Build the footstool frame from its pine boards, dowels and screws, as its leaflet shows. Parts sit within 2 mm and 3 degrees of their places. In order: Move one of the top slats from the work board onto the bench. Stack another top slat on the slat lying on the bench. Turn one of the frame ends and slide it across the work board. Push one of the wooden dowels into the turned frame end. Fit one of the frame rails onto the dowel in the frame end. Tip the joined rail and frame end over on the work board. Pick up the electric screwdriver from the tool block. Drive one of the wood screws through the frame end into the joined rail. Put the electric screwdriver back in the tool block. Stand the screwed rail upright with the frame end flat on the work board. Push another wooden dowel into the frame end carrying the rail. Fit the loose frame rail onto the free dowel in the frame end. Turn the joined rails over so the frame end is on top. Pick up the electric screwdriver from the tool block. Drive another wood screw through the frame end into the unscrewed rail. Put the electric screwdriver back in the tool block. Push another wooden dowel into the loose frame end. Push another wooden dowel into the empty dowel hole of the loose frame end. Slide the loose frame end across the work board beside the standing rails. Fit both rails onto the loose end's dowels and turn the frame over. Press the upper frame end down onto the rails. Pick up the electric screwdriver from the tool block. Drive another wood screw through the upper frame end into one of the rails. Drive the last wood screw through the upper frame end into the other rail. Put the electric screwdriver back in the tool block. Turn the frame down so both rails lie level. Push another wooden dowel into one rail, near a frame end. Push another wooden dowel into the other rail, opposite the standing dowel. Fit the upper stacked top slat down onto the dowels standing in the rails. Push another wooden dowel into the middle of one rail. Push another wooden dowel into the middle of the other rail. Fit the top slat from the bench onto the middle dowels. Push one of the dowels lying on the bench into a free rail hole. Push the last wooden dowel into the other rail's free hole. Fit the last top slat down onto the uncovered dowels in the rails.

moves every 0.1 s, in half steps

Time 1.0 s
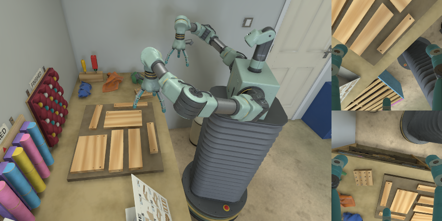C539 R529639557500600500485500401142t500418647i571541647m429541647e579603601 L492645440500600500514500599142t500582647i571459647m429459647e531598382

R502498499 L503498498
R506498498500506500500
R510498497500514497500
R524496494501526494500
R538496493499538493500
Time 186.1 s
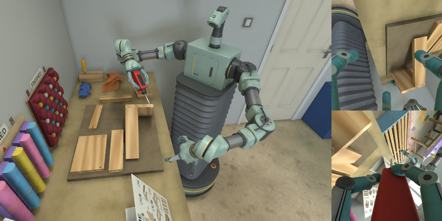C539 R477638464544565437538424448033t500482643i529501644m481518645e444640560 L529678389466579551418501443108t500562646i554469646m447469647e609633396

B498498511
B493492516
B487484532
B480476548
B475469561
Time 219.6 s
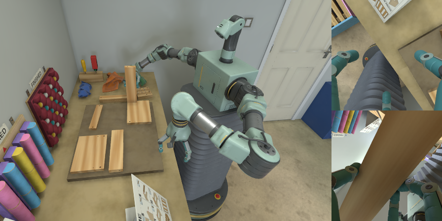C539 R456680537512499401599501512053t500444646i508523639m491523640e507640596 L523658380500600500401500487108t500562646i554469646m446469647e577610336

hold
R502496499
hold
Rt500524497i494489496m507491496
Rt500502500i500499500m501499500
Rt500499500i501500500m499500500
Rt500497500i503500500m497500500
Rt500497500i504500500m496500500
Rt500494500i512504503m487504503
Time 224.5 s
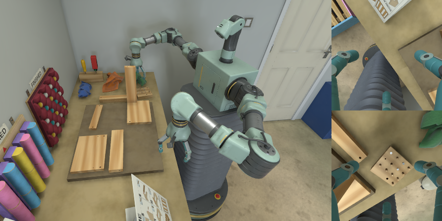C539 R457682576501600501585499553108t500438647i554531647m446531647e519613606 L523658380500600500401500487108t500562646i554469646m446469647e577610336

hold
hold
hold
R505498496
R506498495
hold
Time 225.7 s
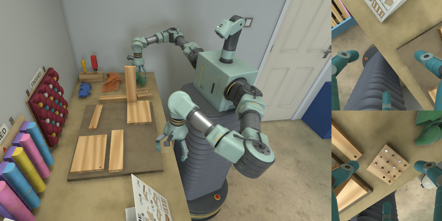C539 R462682580501600501587498550108t500438647i554531647m446531647e523613607 L519658382500600500400500491108t500562646i554469646m447469647e573610336

B499503443
B499504433
R504496499 B499504427
B499505426
B499505430
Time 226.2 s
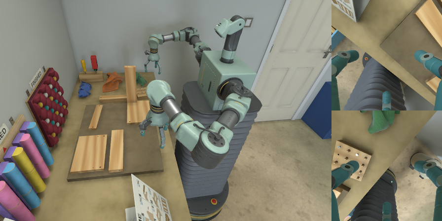C539 R491682605501600501596499528108t500438647i554531647m446531647e555613617 L500658400500600500401500514108t500562646i554469646m446469647e543610341

B499504440
B499503454
B499502471
hold
hold
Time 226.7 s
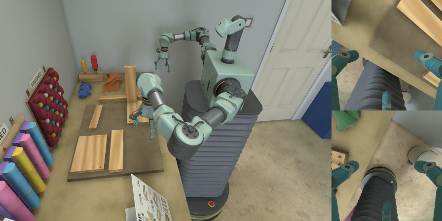C539 R507682615501600500599499517108t500438647i554531647m446531647e576613619 L493658410500600500403500526108t500562646i554469646m446469647e525610348

hold
hold
hold
hold
R497496492t500505500i495497500m505497500
R488496484t500512500i490494500m510494500
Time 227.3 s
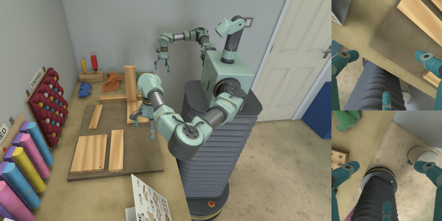C539 R507682614501600501599498517106t500439647i553531647m447531646e576613619 L493658409500600500403500526108t500562646i554469646m446469647e526610348

R475498471i490494500m511494500
R467498465t500508500i490494500m510494500
R457498455t500504500i490494500m510494500
R451498447t500503500i490494500m510494500
R442500439t500505500i490494500m510494500
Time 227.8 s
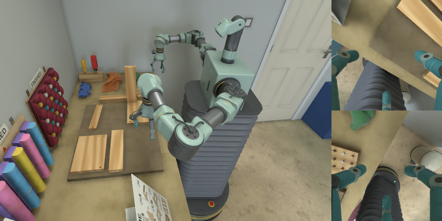C539 R497683605501600501599498517072t500452647i536521647m464521647e567619618 L493658409500600500403500526108t500562646i554469646m446469647e526610348

R439504434t500511500i490494500m510494500
R434504432500500503500t500512500i489494500m510494500
R433506430t500512500i489494500m510494500
R434508432t500512500i489494500m510494500
R434512432t500513500i489494500m510494500
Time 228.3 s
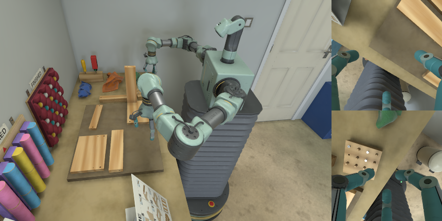C539 R482685591501600500599499517038t500469647i521512647m478513647e551628614 L493658409500600500403500526108t500562646i554469646m446469647e526610348

R436514433t500513500i495497500m506496500
R434518432t500512500i495497500m505497500
R437522432t500506500m503498500
R440528435t500503498i495497498m504498498
R445532442t500511495i484491492m516491492
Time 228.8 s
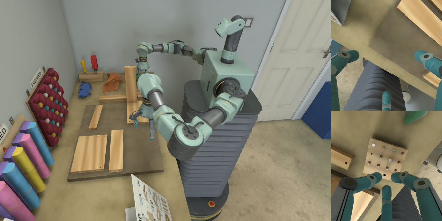C539 R469689578501600500599499517019t500482647i515509647m484509647e534636606 L493658409500600500403500526108t500562646i554469646m446469647e526610348

R450538448t500501500i500499500m501500500
R460540458i503502502
R470544468m493504504
R484544479500500503500t500498501
R493542488
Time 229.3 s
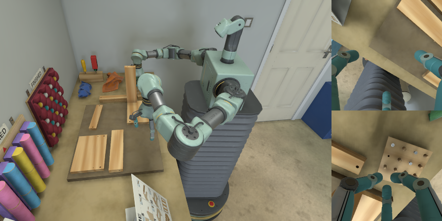C539 R460700568500600500599500517017t500483646i514508647m486508647e524642598 L493658409500600500403500526108t500562646i554469646m446469647e526610348

R499534496
R500524497
R502514499
hold
hold
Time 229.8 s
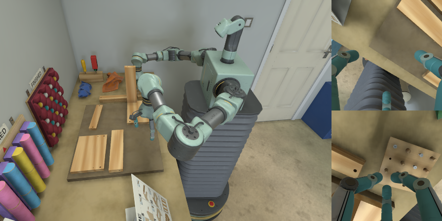C539 R460705568500600500599500517017t500483647i514509647m486508647e525645597 L493658409500600500403500526108t500562646i554469646m446469647e526610348

hold
hold
hold
R503496500
R501496502
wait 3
R503512498
R503526498
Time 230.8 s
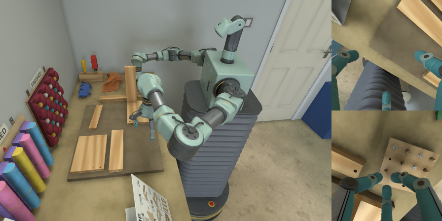C539 R459705569500600500599500517017t500483647i514509647m486508647e525645597 L493658409500600500403500526108t500562646i554469646m446469647e526610348

R504540499
R503542500
R503536500
R503528498
R503514498
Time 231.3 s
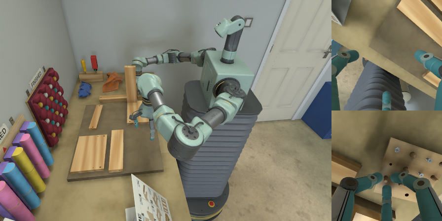C539 R460714568500600500599500517017t500483647i514509647m486508647e525649595 L493658409500600500403500526108t500562646i554469646m446469647e526610348

hold
hold
R503498500
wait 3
Rt500505500i495497500m504497500
hold
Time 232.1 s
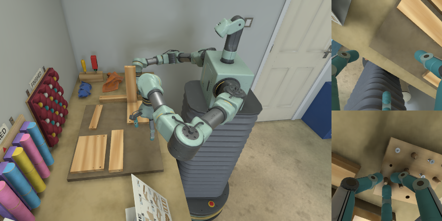C539 R460715568500600500599500517014t500485647i513508647m487508647e525650595 L493658409500600500403500526108t500562646i554469646m446469647e526610348

Rt500505500m505497500
Rt500505500i495497500m505497500
Rt500505500i495497500m505497500
Rt500503500i495497500m505497500
Rt500503498i496497497m505498497
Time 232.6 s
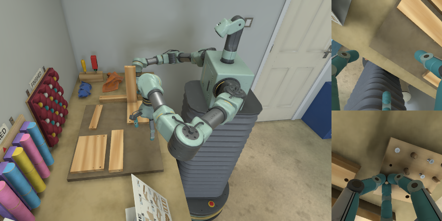C539 R460714568500600500599500517004t500489648i509505648m491505648e525650595 L493658409500600500403500526108t500562646i554469646m446469647e526610348

R502500499499500498500t500506496i492495494m509495494
Rt500508495i489494492m511494492
Rm510494494
Ri490495494m509495494
hold
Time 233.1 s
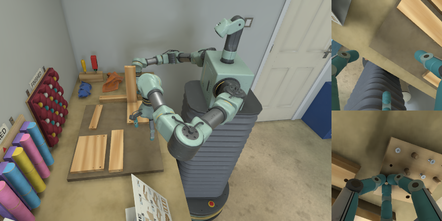C539 R460715568501600500599500517003t500490646i508505647m492505647e525650595 L493658409500600500403500526108t500562646i554469646m446469647e526610348

hold
R503494500
R502490499t500510495i487492492m514492492
R502484499t500511494i486491491m515491491
R502480499
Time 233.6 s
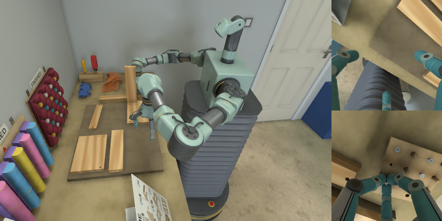C539 R460713568500600500599500517002t500490646i508504646m492504646e525649595 L493658409500600500403500526108t500562646i554469646m446469647e526610348

R503476500
R503472500
R502472499
R502474499
hold
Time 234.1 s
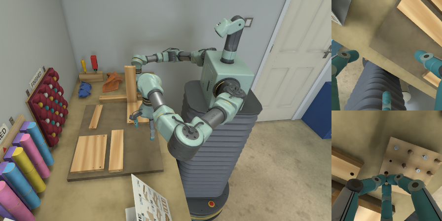C539 R460708568500600500599500517002t500490646i508504646m492504646e525647596 L493658409500600500403500526108t500562646i554469646m446469647e526610348

R503490500
hold
hold
R508486494500500503500
R516472485498502504500
R534456466495504509500
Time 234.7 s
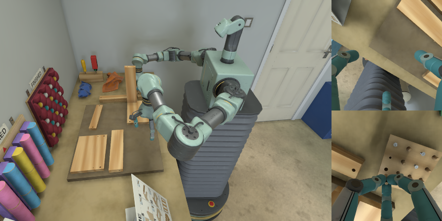C539 R461705567499600499599501516002t500490646i508504646m492504646e525646597 L493658409500600500403500526108t500562646i554469646m446469647e526610348

R551446445490508513500
R568440422488510517500
R575436404486512518500
R574436387486512518500
R567440377487510515500
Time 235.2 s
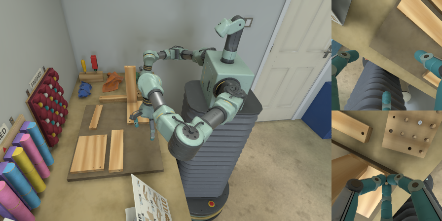C539 R473694551487599492599514509002t500490646i508504646m492504646e533645603 L493658409500600500403500526108t500562646i554469646m446469647e526610348

R554446367487508513500
R540452363490506510500e434524445
R522460356e406518418
R507470353e388498402
R484482353502498496500e380476388
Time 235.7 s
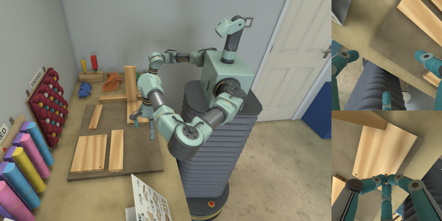C539 R481684517479597487598522503002t500490646i508504646m492504646e518648590 L493658409500600500403500526108t500562646i554469646m446469647e526610348

R464496356505494491500e383460376
R441512366509492485500m514491491e395464364
R426526375512490483500e409462360
R415546391515488481500e427476357
R412556409515486481500
